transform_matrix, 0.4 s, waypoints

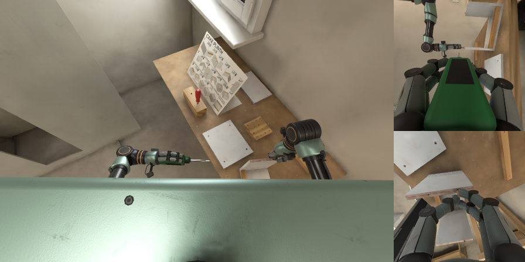R 309 -347 221, -7 -10 -99, 5 -99 10, 0, tips 0 -8 146, 12 7 147, -12 3 146. L 295 73 222, -7 -100 0, 0 0 -100, 35, tips 0 26 145, 12 -27 146, -12 -26 146. Base. Camera 113 0 908, 42 0 -91, 1 -100 0
right matrix: 0.996 0.053 -0.072 0.309 0.045 -0.993 -0.105 -0.347 -0.077 0.101 -0.992 0.221; gripper: 0.000; thumb: 0.000 -0.008 0.146; index: 0.012 0.007 0.147; middle: -0.012 0.003 0.146
left matrix: -0.998 -0.001 -0.067 0.295 0.067 0.004 -0.998 0.073 0.001 -1.000 -0.004 0.222; gripper: 0.035; thumb: 0.000 0.026 0.145; index: 0.012 -0.027 0.146; middle: -0.012 -0.026 0.146
base: 0.000 0.000 0.000

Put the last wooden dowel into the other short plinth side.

right matrix: 0.996 0.053 -0.072 0.309 0.045 -0.993 -0.105 -0.348 -0.077 0.101 -0.992 0.218; thumb: 0.000 -0.003 0.144; index: 0.012 0.000 0.144; middle: -0.012 0.001 0.145
left matrix: -0.998 0.000 -0.067 0.295 0.067 0.006 -0.998 0.072 0.001 -1.000 -0.006 0.223; gripper: 0.020; thumb: 0.000 -0.016 0.120; index: 0.012 0.006 0.132; middle: -0.012 0.008 0.131
